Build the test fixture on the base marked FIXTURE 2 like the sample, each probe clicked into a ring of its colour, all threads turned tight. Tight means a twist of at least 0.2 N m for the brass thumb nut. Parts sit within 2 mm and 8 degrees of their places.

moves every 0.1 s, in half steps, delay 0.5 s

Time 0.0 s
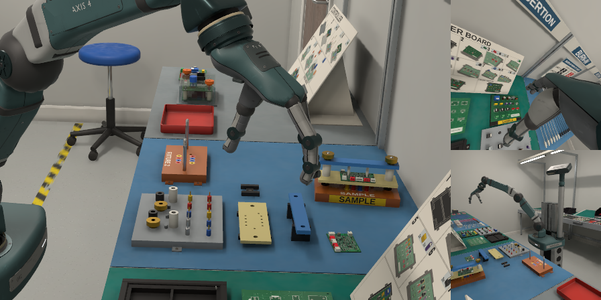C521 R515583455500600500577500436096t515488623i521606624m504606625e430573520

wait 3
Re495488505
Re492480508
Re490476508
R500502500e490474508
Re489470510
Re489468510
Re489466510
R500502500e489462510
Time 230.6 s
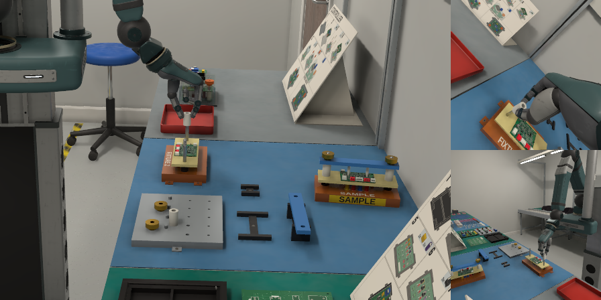C521 R483644675506600501599494514004t515533624i516560625m506545563e426509663

R500530500
R501534498
R501530498
R498522499
R498516499
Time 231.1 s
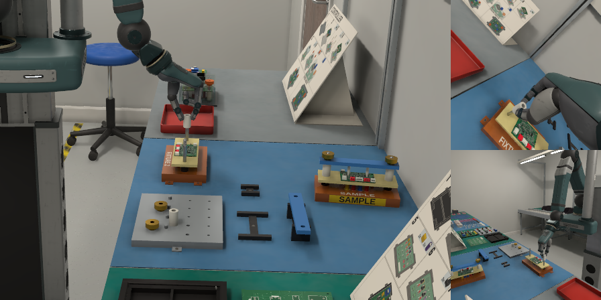C521 R483645675506600501599494514004t515533624i516560625m506545563e427510664

hold
hold
hold
Rt501508498i501491498
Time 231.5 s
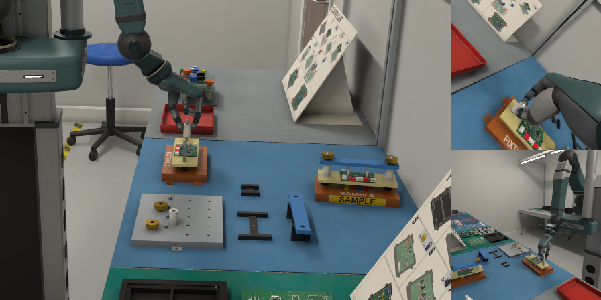C521 R483651675506600501599494514004t515534624i516560625m506545563e432515664

Rt500503499i500497499
Rt500499500i500501500
Rt500497500i500503500
Rt500495500i500505500
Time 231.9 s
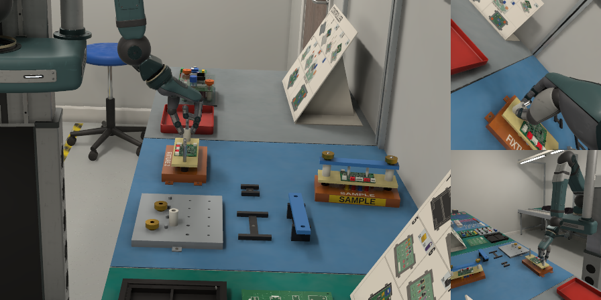C521 R483653675506600501599494514004t515534624i516560625m506545563e434516665

Rt500494500i499506500m500498503
Rt500496500i499504500m500499504
Rm500499508
hold
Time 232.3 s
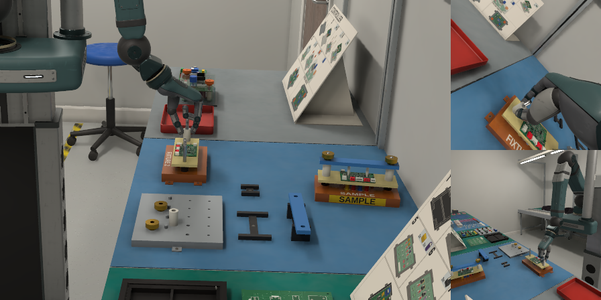C521 R483653675506600501599494514005t515532624i516561626m506545563e434516665

Rm500501504
R500494500m500500502
R500474500m500500502
R499452496500502500500m500500502
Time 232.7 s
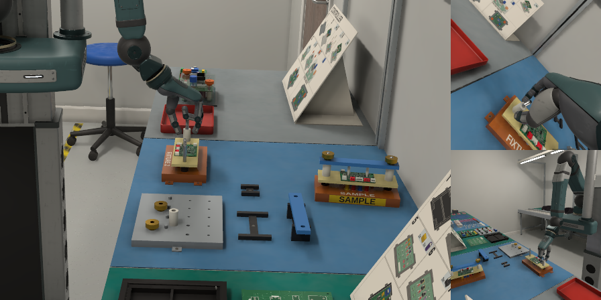C521 R483653675506600501599494514013t515527624i515567626m506544566e434516665

R498444477500506500500m500500502
R498450452500512500500
R500472423500520500500
R501494403500526500500
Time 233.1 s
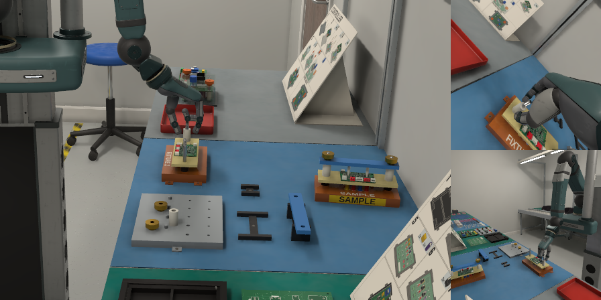C521 R483653675506600501599494514014t515526624i515568626m506544572e433516664

R499506396500526500500
R497508394498526499500
R498510392498526499500
R498512392500528500500
